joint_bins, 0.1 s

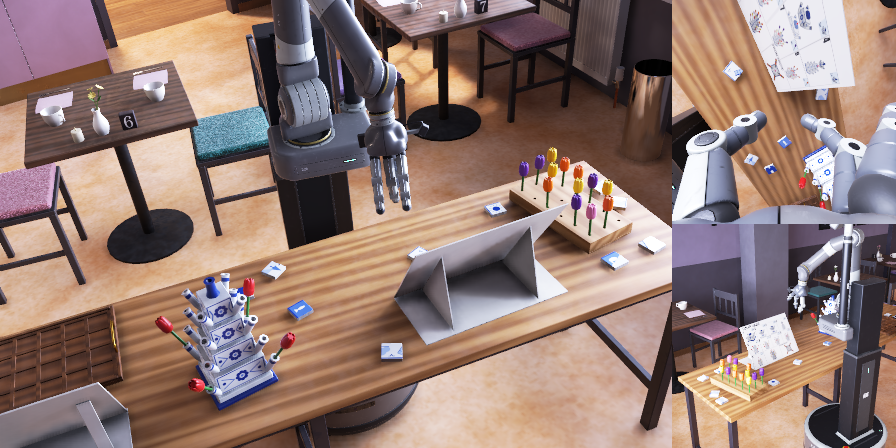R joints -11 -8 15 138 -9 46 27, 383 163 350, 16 7 -98, 96 -26 13, 46, tips 0 -36 175, 30 125 157, 0 34 178, -30 124 157. Torso joints 815. Base. Camera 1730 -144 1296, -79 9 -60, 19 98 -10

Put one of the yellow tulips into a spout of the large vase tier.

123 135 137 122 121 130 148 78 128 128 128 128 128 128 128 128 128 128 128 128 128 128 128 128
